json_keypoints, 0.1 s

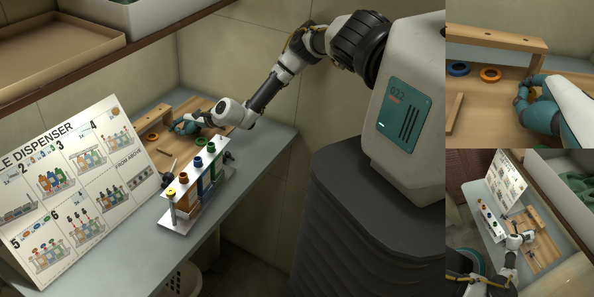R 253 -638 4, 45 -6 -89, 17 -97 15, 0, tips 33 78 94, 29 110 121, 5 40 64, -10 38 59, -22 37 55. Base. Camera 559 351 808, -32 -70 -63, -91 42 0
{"arm": {"points": [198.5, -630.6, 110.7, 251.3, -628.2, 2.5, 254.6, -647.7, 5.5], "thumb": [33.1, 78.3, 94.0], "index": [28.5, 109.9, 121.3], "middle": [5.5, 40.0, 64.2], "ring": [-10.1, 37.8, 58.6], "little": [-22.1, 37.2, 54.8]}, "base": [0.0, 0.0, 0.000]}

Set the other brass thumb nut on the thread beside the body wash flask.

{"arm": {"points": [196.3, -628.0, 111.3, 248.3, -624.1, 2.8, 252.0, -643.5, 5.7], "thumb": [33.4, 78.7, 94.3], "index": [28.3, 109.7, 121.3], "middle": [5.5, 39.6, 64.7], "ring": [-10.1, 37.9, 58.5], "little": [-21.4, 37.5, 55.1]}}
